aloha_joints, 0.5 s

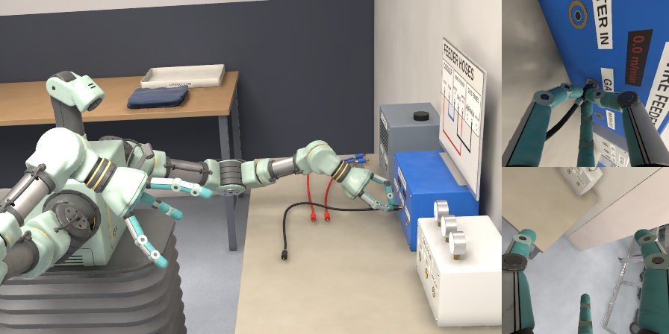R joints 40 103 18 140 -103 97 -88, 323 -351 350, 78 7 -62, 27 -93 23, 142, tips 0 -82 147, 71 41 147, -71 41 147. L joints 60 32 -37 68 -152 65 13, 781 305 68, 80 -16 -58, 60 31 74, 8, tips 0 8 142, 13 -5 145, -13 -5 145. Torso joints 296. Base. Camera 551 -1446 880, -8 93 -36, 100 6 -6
[1.042, 0.563, -0.637, 1.186, -2.649, 1.128, 0.229, 0.06, 0.000, 0.008, 0.142, 0.013, -0.005, 0.145, -0.013, -0.005, 0.145, 0.699, 1.804, 0.322, 2.438, -1.805, 1.698, -1.534, 1.00, 0.000, -0.082, 0.147, 0.071, 0.041, 0.147, -0.071, 0.041, 0.147, 0.296, 0.000, 0.000, 0.000]

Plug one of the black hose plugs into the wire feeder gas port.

[1.049, 0.553, -0.638, 1.162, -2.647, 1.117, 0.221, 0.00, 0.000, 0.008, 0.142, 0.006, -0.004, 0.142, -0.007, -0.003, 0.142, 0.692, 1.806, 0.322, 2.436, -1.806, 1.692, -1.532, 1.00, 0.000, -0.082, 0.147, 0.071, 0.041, 0.147, -0.071, 0.041, 0.147, 0.296, 0.000, 0.000, -0.001]
